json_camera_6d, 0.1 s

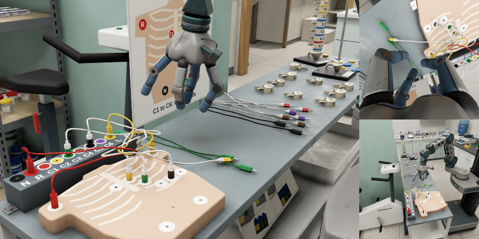R 10 -45 858, -14 89 43, -93 -27 26, 122, tips 0 -47 158, 18 0 157, 0 94 157, -18 0 157. Base. Camera 459, 0 -92 -39
{"arm": {"position": [0.010, -0.045, 0.858], "rotation": [-0.345, 0.364, -0.865, -0.929, -0.265, 0.259], "gripper": 0.122, "thumb": [0.000, -0.047, 0.158], "index": [0.018, 0.000, 0.157], "middle": [0.000, 0.094, 0.157], "ring": [-0.018, 0.000, 0.157]}, "base": [0.000, 0.000, 0.000]}

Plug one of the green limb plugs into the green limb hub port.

{"arm": {"position": [0.060, -0.050, 0.877], "rotation": [-0.370, 0.358, -0.857, -0.923, -0.246, 0.296], "gripper": 0.122, "thumb": [0.000, -0.046, 0.157], "index": [0.018, 0.000, 0.157], "middle": [0.000, 0.094, 0.157], "ring": [-0.018, 0.000, 0.158]}, "base": [0.000, 0.000, 0.000]}
